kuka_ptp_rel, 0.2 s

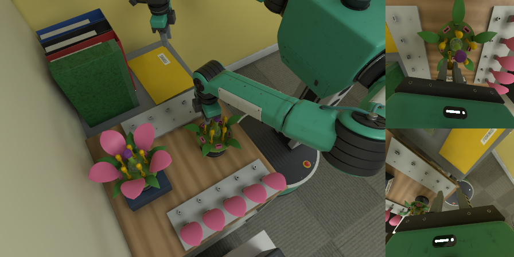R joints 106 63 -91 108 -74 102 86, 517 -341 1087, -8 4 -100, -63 -77 2, 34. L joints 112 14 -111 98 -71 73 67, 543 -18 1001, 1 0 -100, 17 99 1, 13. Torso joints 611. Base. Camera 799 349 1716, -24 -43 -87, -87 50 -1

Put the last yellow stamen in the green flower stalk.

L: PTP_REL {A1 -0.23, A2 -0.14, A3 0.00, A4 -0.31, A5 0.23, A6 0.18, A7 -0.21}
L: GRIP(0.1)
